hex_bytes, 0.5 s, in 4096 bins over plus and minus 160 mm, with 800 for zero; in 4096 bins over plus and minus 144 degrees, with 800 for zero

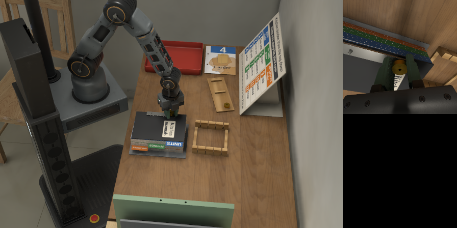R 0 1368 1307, 0 100 0, 92 0 40, 24. Base. Camera 1464, 0 73 69, 100 0 0

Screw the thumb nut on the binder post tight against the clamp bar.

8008008008007FFB8FFF1800800800
